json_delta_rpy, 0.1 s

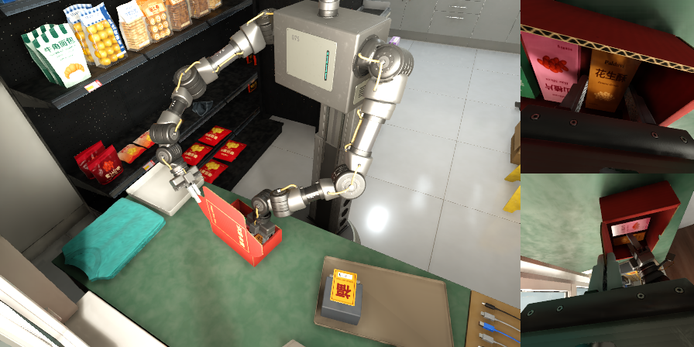R 605 -119 185, -5 63 -78, -100 -9 0, 2. L 510 100 24, 26 1 -97, -8 100 -1, 57. Base. Camera 931 678 1073, -45 -57 -69, -74 67 -6

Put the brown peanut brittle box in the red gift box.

{"right": {"grip": 0.00}, "left": {"position": {"x": 0.3, "y": 0.1, "z": -0.4}, "grip": 0.61}}
